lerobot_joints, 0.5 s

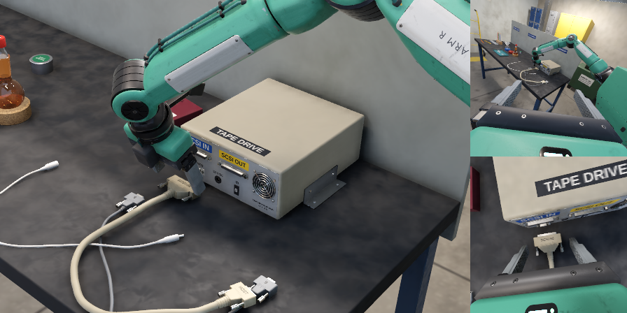R joints -57 132 6 67 121 -67 131, 546 -697 842, -28 -27 -92, -69 73 0, 86. L joints 54 24 -15 98 -65 85 -29, 573 104 1158, -15 -98 -16, -98 13 13, 110. Torso joints 552. Camera 556 332 1549, -9 -83 -54, -100 9 2
{"right_j1.pos": -56.9, "right_j2.pos": 132.1, "right_j3.pos": 6.1, "right_j4.pos": 67.5, "right_j5.pos": 121.2, "right_j6.pos": -67.3, "right_j7.pos": 131.5, "right_grip.pos": 78, "left_j1.pos": 54.2, "left_j2.pos": 24.1, "left_j3.pos": -15.3, "left_j4.pos": 97.5, "left_j5.pos": -65.3, "left_j6.pos": 85.4, "left_j7.pos": -29.0, "left_grip.pos": 100, "t1.pos": 551.8}

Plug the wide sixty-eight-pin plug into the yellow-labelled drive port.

{"right_j1.pos": -58.7, "right_j2.pos": 130.1, "right_j3.pos": 7.2, "right_j4.pos": 67.2, "right_j5.pos": 121.4, "right_j6.pos": -64.3, "right_j7.pos": 131.4, "right_grip.pos": 78, "left_j1.pos": 54.1, "left_j2.pos": 24.2, "left_j3.pos": -15.3, "left_j4.pos": 97.5, "left_j5.pos": -65.2, "left_j6.pos": 85.5, "left_j7.pos": -29.1, "left_grip.pos": 100, "t1.pos": 551.8}
